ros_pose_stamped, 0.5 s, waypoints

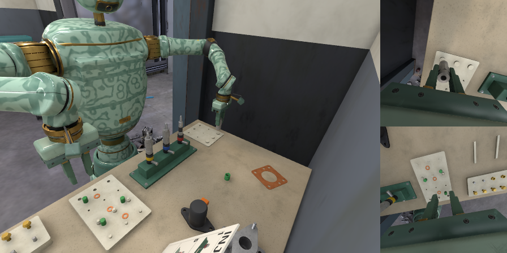R 440 -310 185, 0 0 -100, 1 -100 0, 28. L 467 331 82, 0 0 -100, 4 -100 0, 25. Base. Camera 843 -406 543, -52 68 -52, 77 63 6
right_pose: {position: {x: 0.4400, y: -0.3097, z: 0.1854}, orientation: {x: 1.000, y: 0.003, z: -0.002, w: 0.001}}
right_gripper: {position: 0.0280}
left_pose: {position: {x: 0.4673, y: 0.3312, z: 0.0818}, orientation: {x: -1.000, y: -0.019, z: -0.002, w: 0.001}}
left_gripper: {position: 0.0246}
base: {forward: 0.0000, left: 0.0000, turn_left: 0.000}

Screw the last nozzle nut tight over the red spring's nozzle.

right_pose: {position: {x: 0.5011, y: -0.2585, z: 0.0592}, orientation: {x: 1.000, y: 0.003, z: -0.002, w: 0.000}}
left_pose: {position: {x: 0.4456, y: 0.2200, z: 0.1986}, orientation: {x: -0.972, y: -0.233, z: -0.001, w: 0.000}}
left_gripper: {position: 0.0000}
base: {forward: 0.0000, left: 0.0001, turn_left: 0.000}
